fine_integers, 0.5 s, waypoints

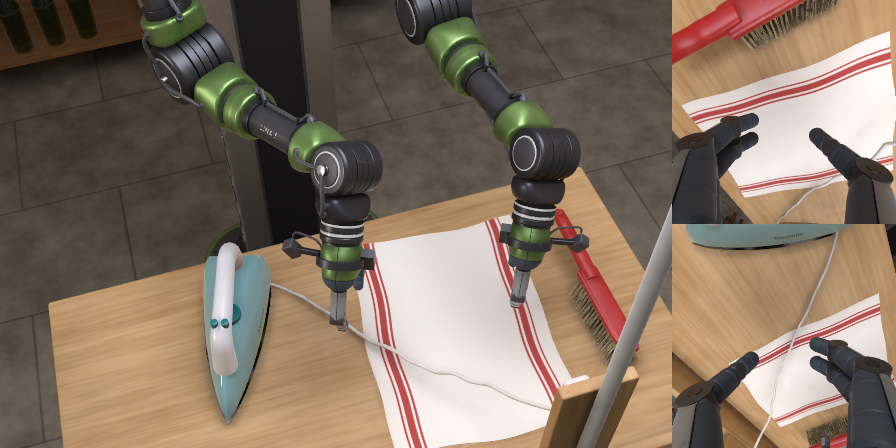R 560 -30 163, -1 2 -100, -90 45 2, 55, tips 0 -37 146, 12 36 147, -12 36 147. L 575 243 118, -5 0 -100, 87 -49 -4, 55, tips 0 37 145, 12 -36 147, -12 -36 147. Camera 1277 -198 1299, -60 13 -79, 28 96 -5
55997,-3038,16330,-16514,26673,346,5539,0,-3658,14568,1152,3591,14684,-1151,3591,14684,57460,24321,11821,-26833,-15797,595,5511,0,3662,14539,1151,-3559,14676,-1151,-3560,14676

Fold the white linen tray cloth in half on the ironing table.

55467,3699,9720,-21081,23263,-31,5552,0,-3686,14571,1151,3622,14712,-1151,3622,14712,57075,24739,10052,-23351,-21006,-35,5517,0,3689,14541,1152,-3595,14680,-1151,-3595,14680
